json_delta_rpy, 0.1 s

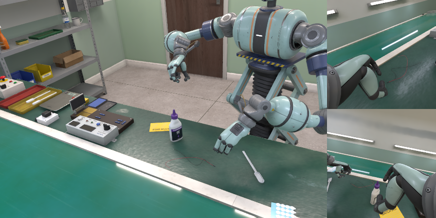R 495 -125 978, 15 48 -86, 94 21 28, 28, tips 16 17 107, 16 77 108, 6 44 75, -10 40 66. L 587 193 829, 3 -34 -94, -100 -8 -1, 9, tips 18 -29 106, 18 -63 107, 6 -44 74, -10 -40 65. Camera 1205 736 1488, -49 -72 -50, -79 61 -10

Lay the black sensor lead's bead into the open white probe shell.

{"right": {"grip": 0.30}, "left": {"position": {"x": -0.9, "y": -1.3, "z": -3.0}, "rotation": {"roll": 1.2, "pitch": 0.5, "yaw": 0.3}, "grip": 0.10}}
